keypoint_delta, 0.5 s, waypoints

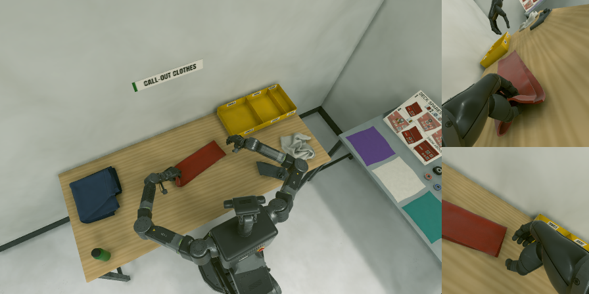R 128 1598 846, -23 97 -2, -53 -11 84, 44, tips 14 18 124, 21 77 125, 4 77 125, -13 77 122, -27 79 109. L -222 1718 670, 21 97 16, -76 26 -59, 12, tips 16 -34 124, 21 -61 125, 4 -61 125, -12 -60 121, -28 -62 109. Base. Camera 1736, 3 88 47, 100 -4 0

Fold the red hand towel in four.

R500500501502501495497500503t500500500i500500500m500500500r500500500l500500500 L497507496523494518505497504t504464482i499520491m501509496r500503500l500503500 B500500500
